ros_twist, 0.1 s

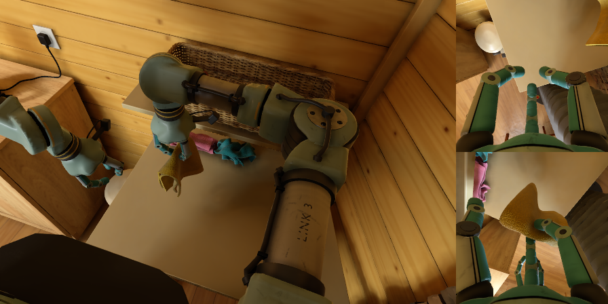R 489 30 338, 9 1 -100, -100 5 -9, 61, tips 0 -88 145, 13 5 149, -13 4 149. L 417 199 257, 29 -17 -94, 22 -95 24, 29, tips 0 22 146, 19 -11 147, -19 -11 147. Base. Camera 118 -174 874, 60 13 -79, 29 -95 7

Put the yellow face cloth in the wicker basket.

right_twist: {linear: {x: 0.007, y: -0.016, z: 0.132}, angular: {x: 0.08, y: -0.15, z: -0.01}}
right_gripper: {position: 0.046}
right_thumb: {thumb_x: 0.000, thumb_y: 0.000, thumb_z: 0.000}
right_index: {index_x: 0.000, index_y: 0.000, index_z: 0.000}
right_middle: {middle_x: 0.000, middle_y: 0.000, middle_z: 0.000}
left_twist: {linear: {x: 0.000, y: 0.000, z: 0.000}, angular: {x: 0.00, y: 0.00, z: 0.00}}
left_gripper: {position: 0.029}
left_thumb: {thumb_x: 0.000, thumb_y: 0.000, thumb_z: 0.000}
left_index: {index_x: 0.000, index_y: 0.000, index_z: 0.000}
left_middle: {middle_x: 0.000, middle_y: 0.000, middle_z: 0.000}
cmd_vel: {linear: {x: 0.000, y: 0.000}, angular: {z: 0.00}}
